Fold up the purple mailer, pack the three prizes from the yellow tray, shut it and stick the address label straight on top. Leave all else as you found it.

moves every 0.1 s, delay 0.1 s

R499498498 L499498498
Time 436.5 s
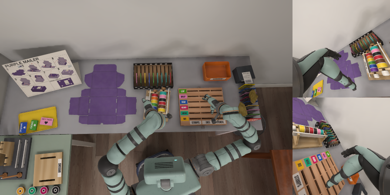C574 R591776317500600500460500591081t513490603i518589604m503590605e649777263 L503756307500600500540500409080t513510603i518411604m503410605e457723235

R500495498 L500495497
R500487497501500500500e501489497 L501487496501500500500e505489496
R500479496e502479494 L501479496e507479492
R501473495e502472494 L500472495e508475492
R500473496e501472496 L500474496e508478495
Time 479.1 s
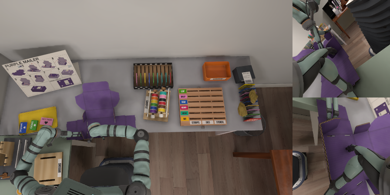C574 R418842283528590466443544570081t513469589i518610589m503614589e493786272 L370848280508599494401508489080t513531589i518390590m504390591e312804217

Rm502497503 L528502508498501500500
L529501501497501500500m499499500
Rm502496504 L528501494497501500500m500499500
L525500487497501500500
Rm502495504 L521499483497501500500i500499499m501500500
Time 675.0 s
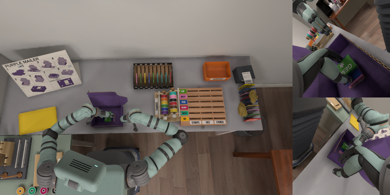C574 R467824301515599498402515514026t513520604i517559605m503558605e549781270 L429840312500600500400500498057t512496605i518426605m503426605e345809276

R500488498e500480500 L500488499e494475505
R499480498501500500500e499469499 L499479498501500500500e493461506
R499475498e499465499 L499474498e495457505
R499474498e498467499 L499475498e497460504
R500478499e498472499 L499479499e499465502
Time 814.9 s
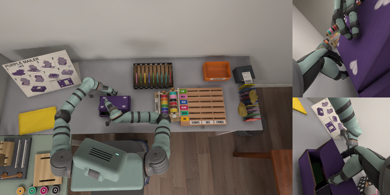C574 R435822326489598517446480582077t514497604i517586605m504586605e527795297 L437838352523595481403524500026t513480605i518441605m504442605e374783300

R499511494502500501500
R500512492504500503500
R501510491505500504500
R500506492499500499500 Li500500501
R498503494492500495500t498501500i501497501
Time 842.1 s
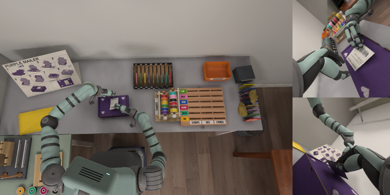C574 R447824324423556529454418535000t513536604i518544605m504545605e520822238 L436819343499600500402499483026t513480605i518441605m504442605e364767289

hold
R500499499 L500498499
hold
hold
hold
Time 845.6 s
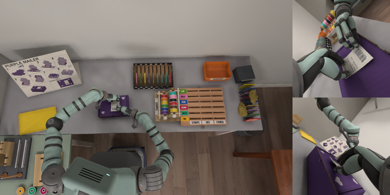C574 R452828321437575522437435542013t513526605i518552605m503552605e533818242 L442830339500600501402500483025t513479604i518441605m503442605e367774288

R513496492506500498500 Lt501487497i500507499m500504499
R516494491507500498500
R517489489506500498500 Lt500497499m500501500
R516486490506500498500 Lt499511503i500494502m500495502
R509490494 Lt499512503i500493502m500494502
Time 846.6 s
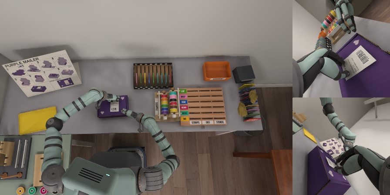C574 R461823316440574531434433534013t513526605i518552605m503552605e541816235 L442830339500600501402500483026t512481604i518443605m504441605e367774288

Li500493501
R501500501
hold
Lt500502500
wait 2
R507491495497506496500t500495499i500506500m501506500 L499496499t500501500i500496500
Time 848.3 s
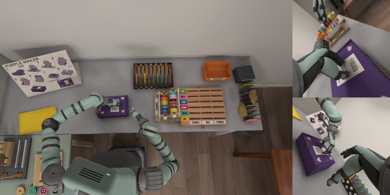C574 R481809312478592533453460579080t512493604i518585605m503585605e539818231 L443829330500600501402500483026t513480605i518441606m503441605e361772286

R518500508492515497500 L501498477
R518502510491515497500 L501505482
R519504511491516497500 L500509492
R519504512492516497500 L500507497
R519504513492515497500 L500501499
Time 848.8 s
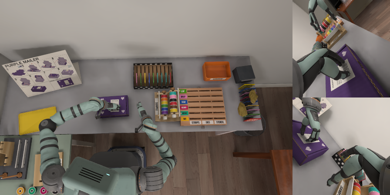C574 R492811317491597522478477595080t512493604i518585606m503586605e535818239 L444830323500600501402500483026t513480605i518441606m503441605e359773285

R519504513491515497500 L499493499
R518503511492514496500 L498483499t500502500i500497500m500497500
R510501506496509497500 L489469497t500508500i500492500m500492500
R503499501499503499500 L478462494t500513500i500488500m500488500
L468466492t500511500m500490500
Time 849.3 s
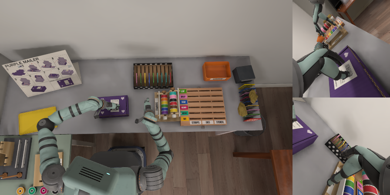C574 R500813323499599511499489599080t512493604i518585606m503586605e531818245 L440821323499600501402500483034t513484605i518437606m503437605e352766284

L461473492
L457477493
L458481494
L474488496
hold
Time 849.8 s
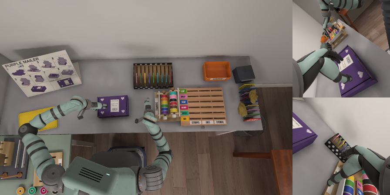C574 R500813323499599511499489599080t512493604i518585606m503586605e531818245 L419809319500600501402500482051t512493605i518429606m503429605e337758275

L500499499
hold
hold
hold
R499498498
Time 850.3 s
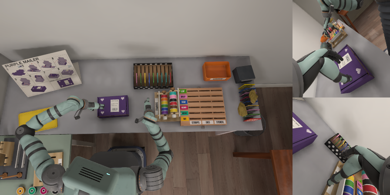C574 R500813323499599511499489599080t512493604i518585606m503586605e531818245 L419808319499600500402500483051t512493605i518429606m503429605e337758275

L500498499
hold
hold
hold
R514485501t500495498i500506497m500506499
R529471503499499500500t500494498i500507497m500507499
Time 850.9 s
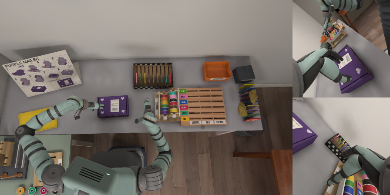C574 R503811323499599511499489599081t512492604i518585606m503587605e531817246 L419808319500600501402500483051t512493605i518429606m503429605e337758275

R535468505t500494498
R536472505499499500500
R539478505498499500500e517486512
R542483505498499500500e518487507
R544490506499499499500e518489501
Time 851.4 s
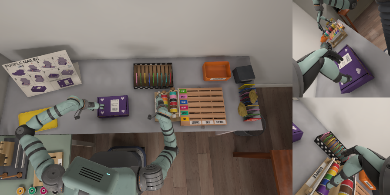C574 R524798326499600507496493600081t512486602i518588605m503592604e541810253 L419808319500600500402500483051t512493605i518429606m503429605e337758275

R545495506499499499500i500504498e516491499
R545497505499499500500e514492499
R545498506499499500500e513492500
R544503506499499499500e510493500
R542509505499499499500e507495498
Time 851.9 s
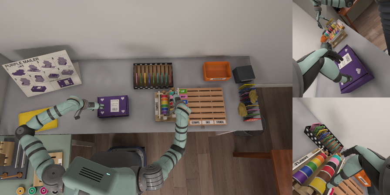C574 R549797330498600505493495600081t512486602i518588604m503592604e549805252 L419808319499600501402500483051t512493605i518429606m503429605e337758275

R538518504499499499500e502500497
R532524502
R518517501500499499500
R505505500
hold
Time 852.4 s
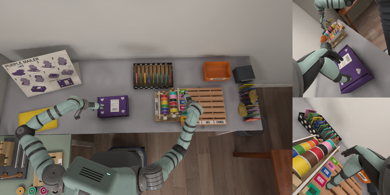C574 R563806332499600504491496600081t512486602i518588604m503592604e550805251 L419808319499600501402499483051t512493605i518429606m503429605e337758275

hold
hold
hold
R496512500499505500500
R492524501498509500500
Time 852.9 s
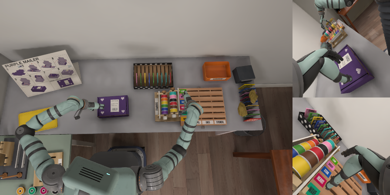C574 R562810332499600502496498600081t512486602i518588604m503592604e548806250 L419808319499600501402499483051t512493605i518429606m503429605e337758275

R490521500498508500500
R488514499498505500500
R488506499
R488500499500501499500
R485498499500502500500i500504498e490505502
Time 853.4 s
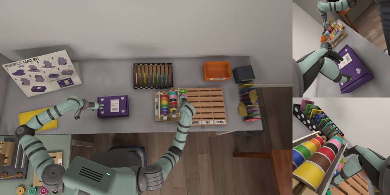C574 R556816332500600500503500600081t511487602i517588604m503592604e544810248 L419808319499600501402499483051t512493605i518429606m503429605e337758275

R481498498500503500500i501505498
R478498499500503500500t503500500i502506497
R477498499500504500500t504500499i502506496
R477498499500504500500t505500499i502505496
R477498499500503500500t505499499i502505496
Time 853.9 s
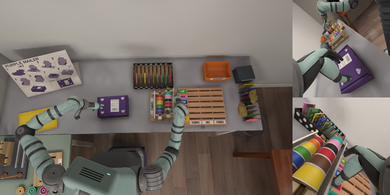C574 R546816332499600500510500599081t511488602i517591603m503592604e538813249 L419808319499600500402499483051t512493605i518429606m503429605e337758275

R480497499500503500500t505498499i502504496
R482497498500503500500t503497499i501503498
R487497498t501503501i500496502m500497500
R490497499500501500500t501513503i499489505m500494501
Rt501525504i499481506m500490501
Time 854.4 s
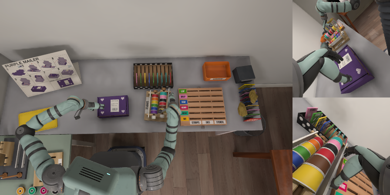C574 R539816331499600500514500599081t511490602i517591602m503590604e533815249 L419808319499600501402499483051t512493605i518429606m503429605e337758275

Rt502525503i500482504m500491501
Rt501513502i500492502m500497500
Rt501498501i501502500m500503500
R501499499t501487500i501509499m500506500
R506497498500499500500t501486498i501509498m500506499
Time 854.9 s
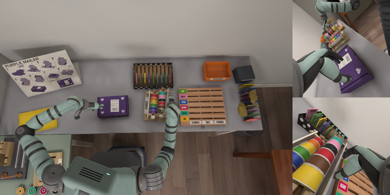C574 R538816332499600500514500599065t512505606i517580606m503586605e533815249 L419808319499600500402500483051t512493605i518429606m503429605e337758275

R511492497501498500500t501487498i500508498m500505499
R510479496502497500500i500503500m500499501
R505466495503496499500t500490498i500506499m500503500
R501460492504496499500m500503499e504491513
R500461488505495500500t500495498
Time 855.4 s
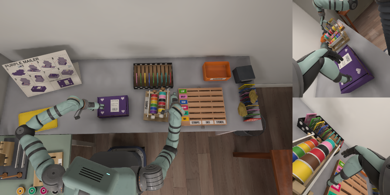C574 R542801329500600506507494600081t513488603i518590604m503591604e537811253 L419808319499600500402500483051t512493605i518429606m503429605e337758275

R497466480505495500500i500502499m500502499
R495470472505496500500t500499499
R495474468504496500500
R494479468503496500500e530491480
R495488480502497500500e524492483
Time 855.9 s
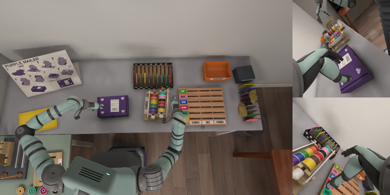C574 R540788316500599514500486599081t513487602i518589604m503592604e547808247 L419808319500600500402500483051t512493605i518429606m503429605e337758275

R498496493e509496494
Re502499500
hold
hold
hold
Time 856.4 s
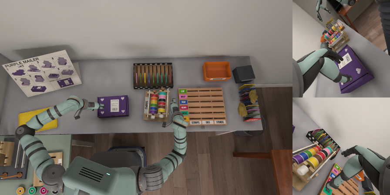C574 R539787314500599514499486599081t513487602i518589604m503592604e550807246 L419808319499600500402500483051t512493605i518429606m503429605e337758275

R500498498
hold
hold
hold
hold
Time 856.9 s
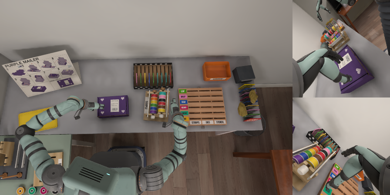C574 R539787314500599514499486599081t513487602i518590604m503592604e550807246 L419808319499600500402500483051t512493605i518429606m503429605e337758275

hold
hold
hold
hold
hold
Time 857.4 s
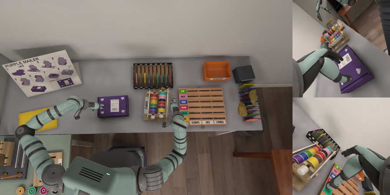C574 R539787314500599514499486599081t513487602i518590604m503592604e550807246 L419808319499600501402500483051t512493605i518429606m503429605e337758275

done
